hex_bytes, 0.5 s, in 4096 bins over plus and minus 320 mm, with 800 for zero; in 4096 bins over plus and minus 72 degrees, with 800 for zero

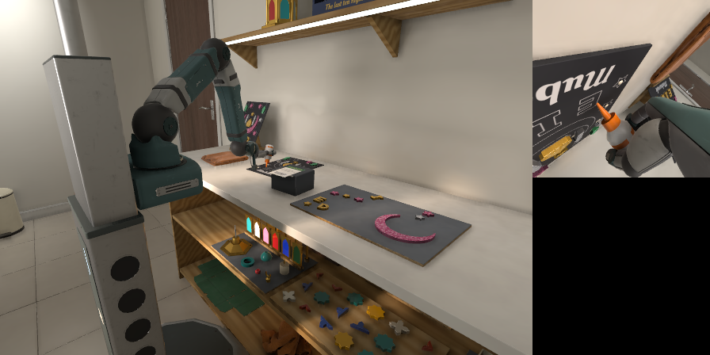R 23 314 1298, 89 10 45, -45 32 83, 7, tips 16 34 123, 22 56 125, 4 55 124. Base. Camera 379, -1 32 95, 100 2 0

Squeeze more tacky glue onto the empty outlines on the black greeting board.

7E67F98008078007FFFFA800800800800800800800800800800800800
